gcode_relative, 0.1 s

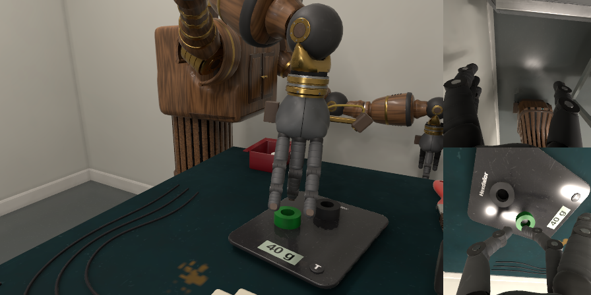R 527 -633 852, -6 -8 -100, 34 -94 5, 15, tips 0 -17 145, 23 100 131, 0 15 146, -23 103 129. L 699 236 605, 0 0 -100, 0 -100 0, 126, tips 0 76 145, 23 -74 147, 0 -74 147, -23 -74 147. Camera 705 -1103 1077, -53 79 -30, 84 55 -3

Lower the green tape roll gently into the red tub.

T1 G91 G1 X-4.9 Y-2.4 Z-8.0 A0.0 B0.0 C-0.3 S15.1
T2 G91 G1 X-2.0 Y-3.1 Z0.0 A0.0 B0.0 C-0.3 S126.1
